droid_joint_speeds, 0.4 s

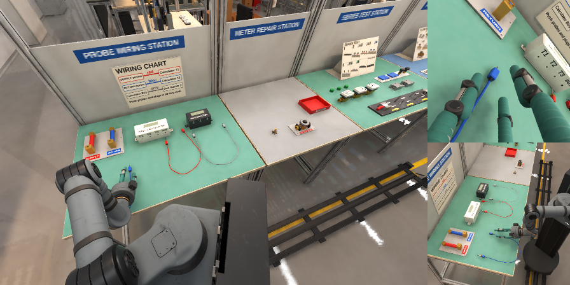R joints -45 91 84 116 46 -102 127, 466 -302 51, 43 -80 -41, 20 -36 91, 48. Torso joints 880. Base. Camera -49 93 860, 10 -64 -76, -99 -15 0

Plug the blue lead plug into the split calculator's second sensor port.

[0.19, -0.12, 0.07, -0.19, -0.13, 0.14, -0.09, 0.69, 0.000, 0.000, 0.000, 0.000]
